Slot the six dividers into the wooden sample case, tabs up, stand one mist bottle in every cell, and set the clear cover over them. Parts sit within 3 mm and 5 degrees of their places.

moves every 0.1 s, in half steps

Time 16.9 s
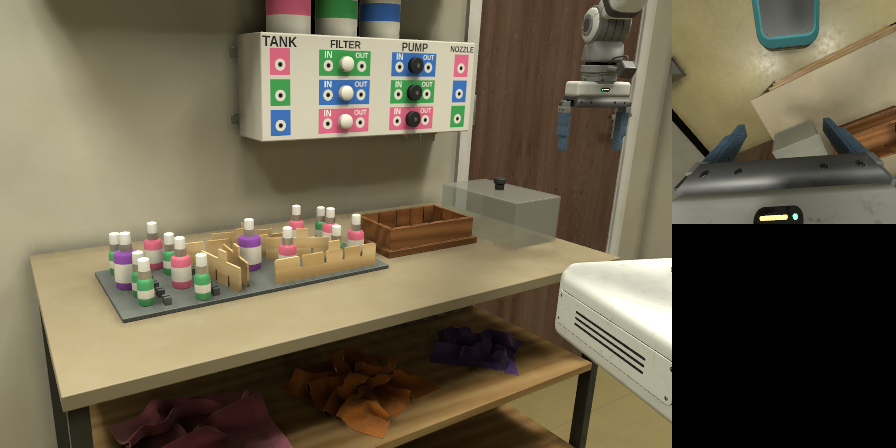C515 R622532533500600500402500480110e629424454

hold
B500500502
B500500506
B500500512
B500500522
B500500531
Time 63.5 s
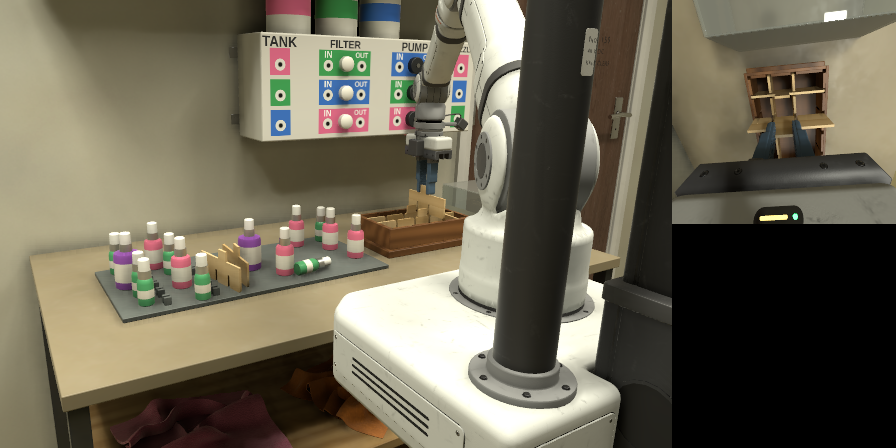C515 R548565571500600500551500414023e552461490

R500528500
R500528500500498500500
R500530500
R500530500
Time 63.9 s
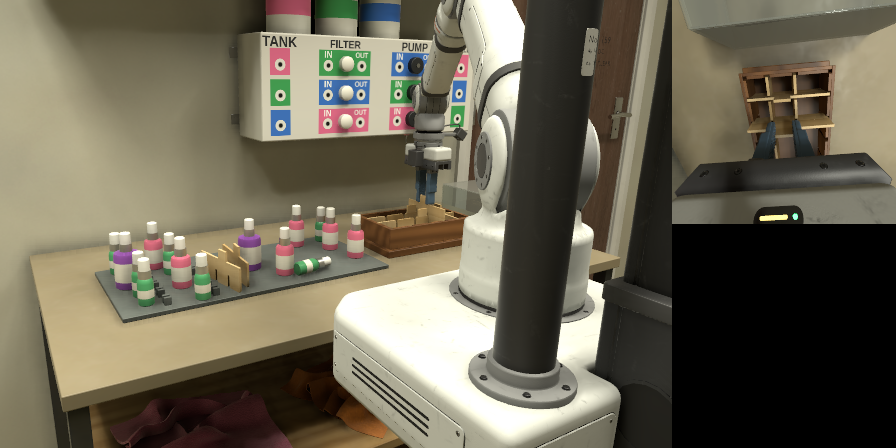C515 R548570571500600500552500415023e552463492

R500528500
R500522500
R500518500
R500510500
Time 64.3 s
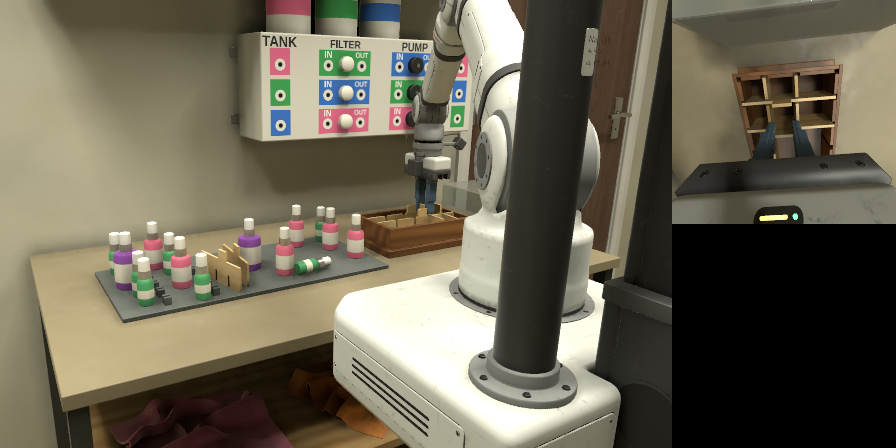C515 R548575571500600500552500415023e552466493

hold
hold
R500502500500500500510
R500502500500500500508
hold
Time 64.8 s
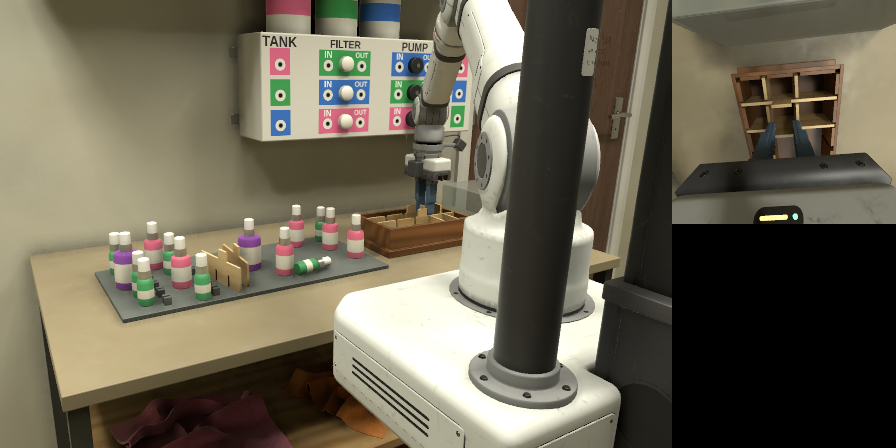C515 R548576571500600500552500415028e552466493

hold
hold
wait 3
R500476500
R498452498500500498507
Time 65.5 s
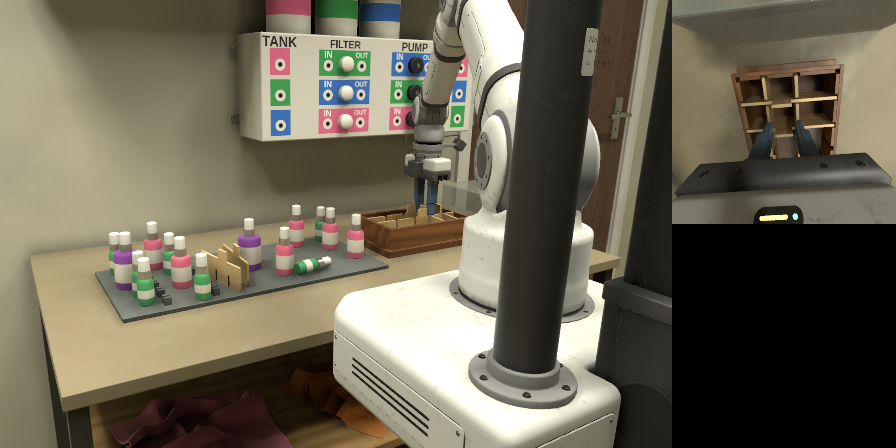C515 R548575571500600500552500415031e552465493

R485430489
R468430474
R443440456
R424458439
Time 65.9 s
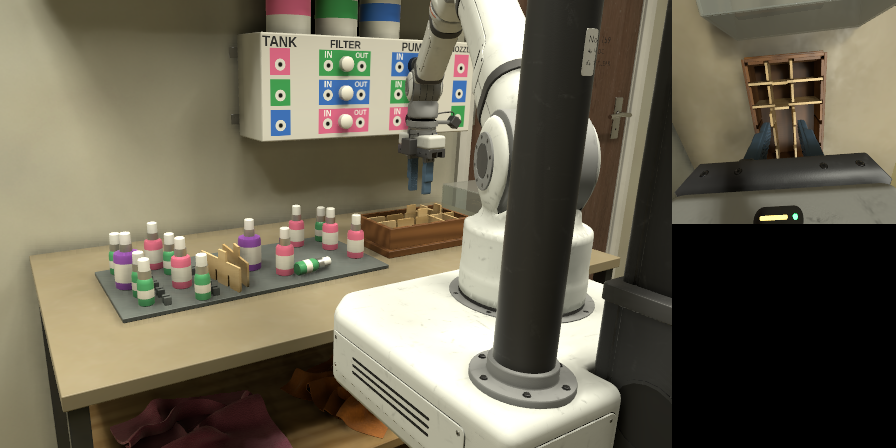C515 R542561566501600500552500415038e549456486

R411480428
R407494426
R407502426
R405502426
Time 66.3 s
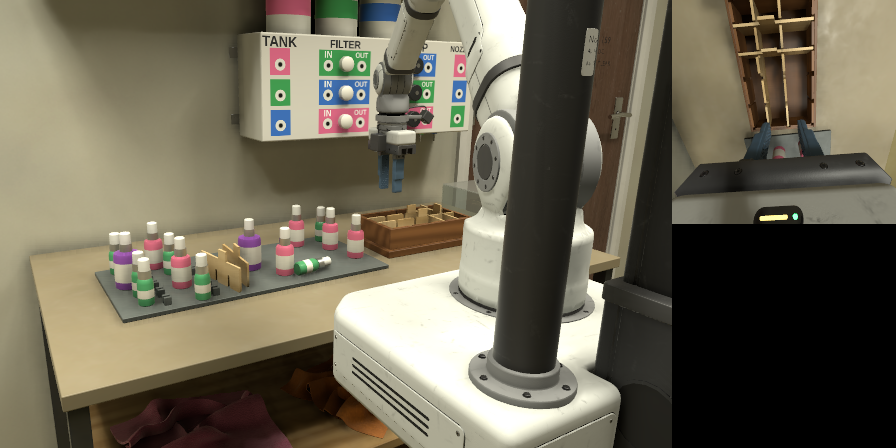C515 R524559551501600500552500415038e540447477

R405502426
R407500426500502502500
R407502426
R407500426
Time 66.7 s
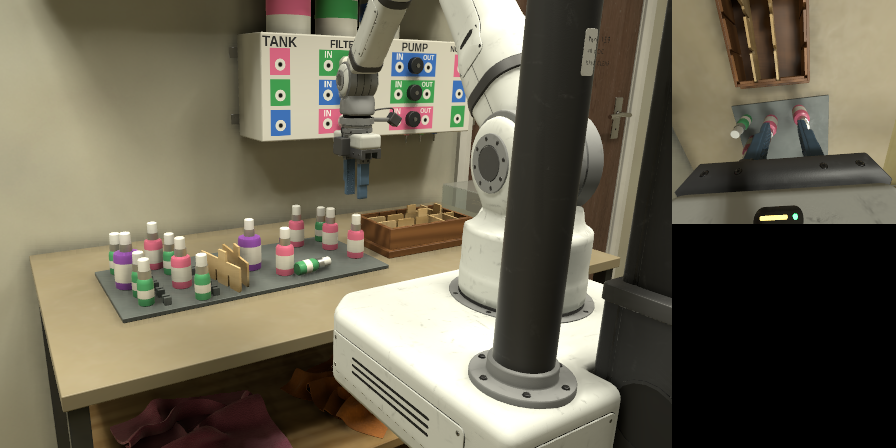C515 R505559536501600501551500414038e531442468

R405502426
R407502426
R407502426
R407500426
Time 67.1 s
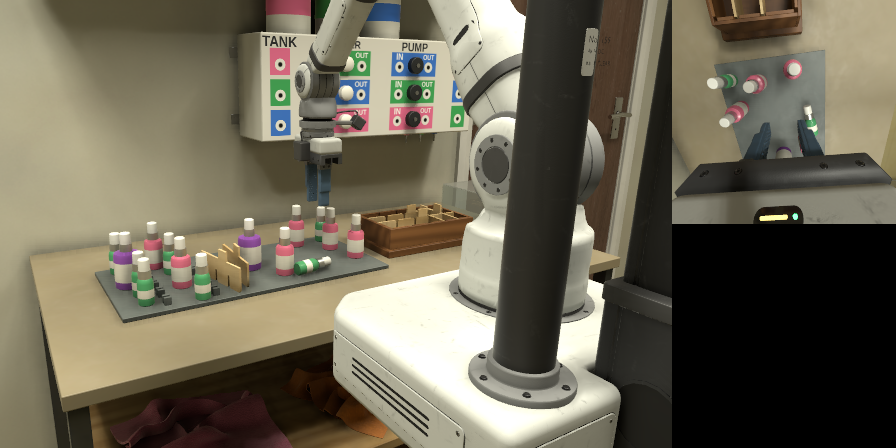C515 R485560521501600501551500414038e522440461

R407500426
R407502426
R407506426
R409512428
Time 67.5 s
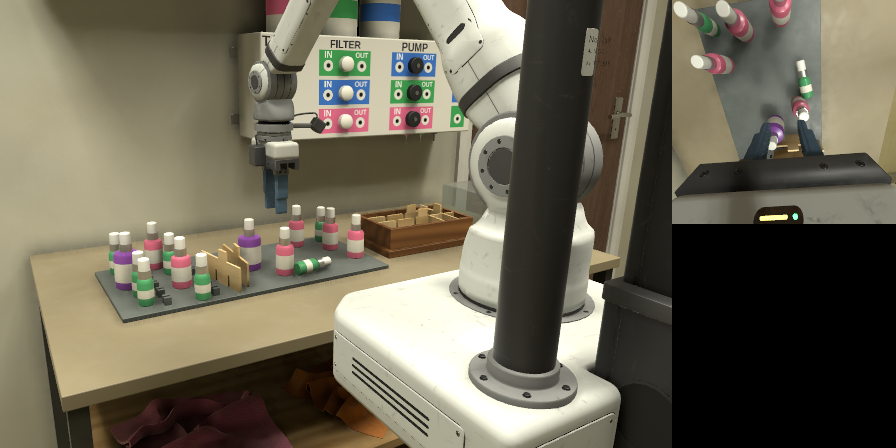C515 R466560506501600501551500414038e513440454

R420524437
R437536450
R462542470
R485538489
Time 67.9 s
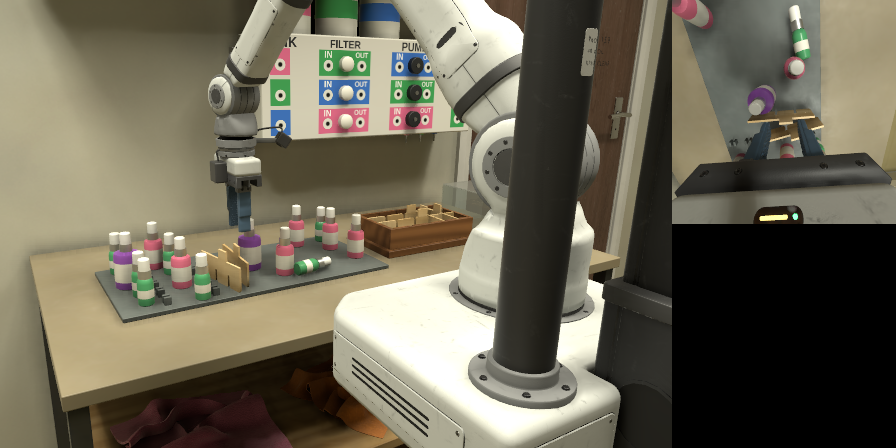C515 R453567495501600500551500414038e505444452

R498524498
hold
R500502500
R502500500
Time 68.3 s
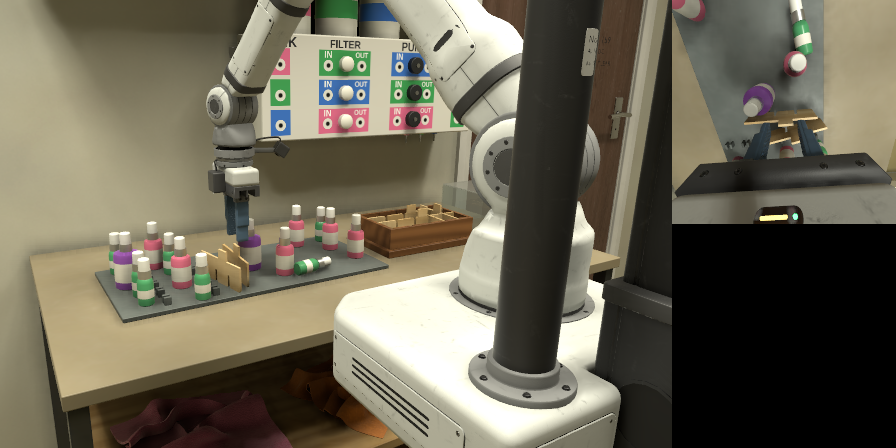C515 R453570495500600500551500414038e503445453

hold
hold
hold
R500518498
R502534496
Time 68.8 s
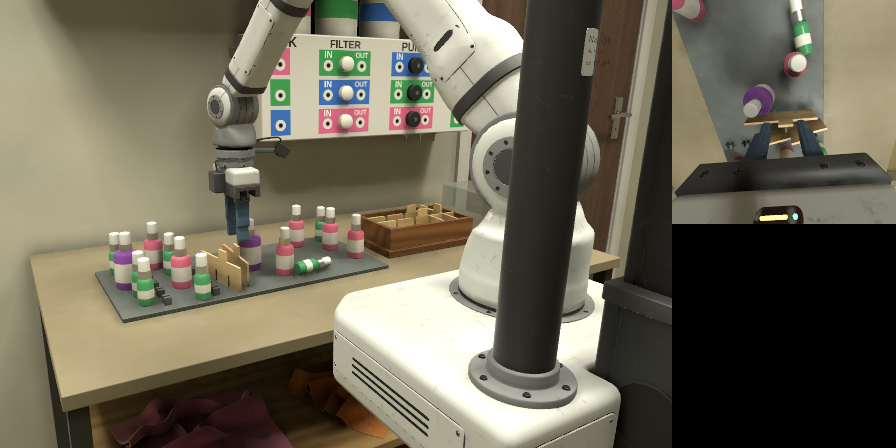C515 R453571495500600500551500414038e503446453

R502540496
R502530498
R502516500
hold
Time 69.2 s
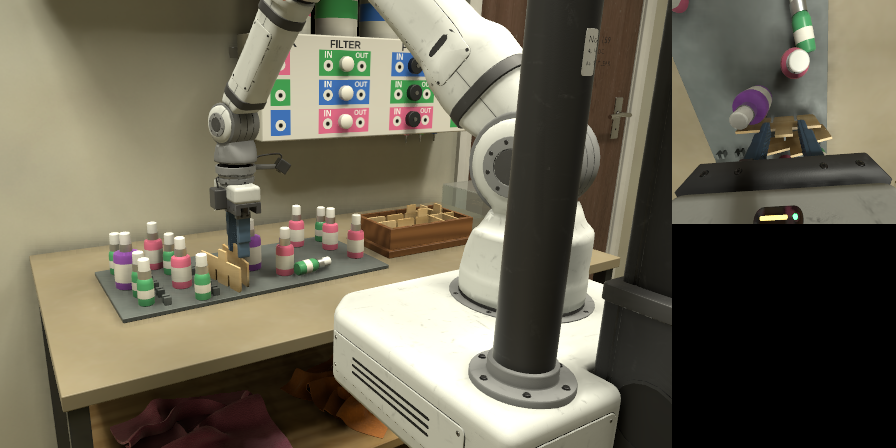C515 R453578494500600500551500414038e500449455

hold
R500500500498500500462
hold
R500500500
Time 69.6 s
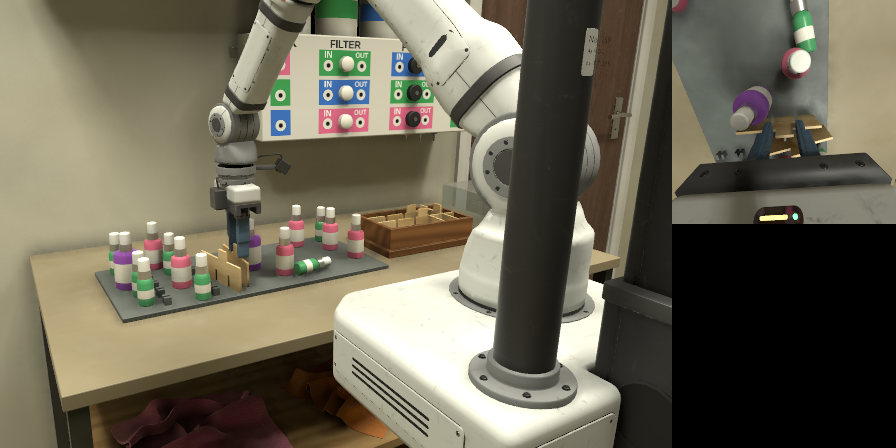C515 R453578495500600499551499414028e500449455

hold
hold
hold
hold
hold
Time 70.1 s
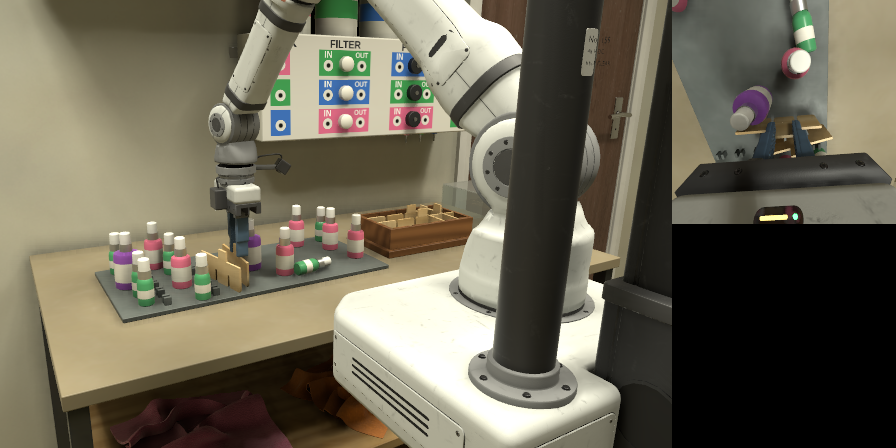C515 R453578494500600499551499414023e500449455

R500476500
R500448500
R500416500
R502400500
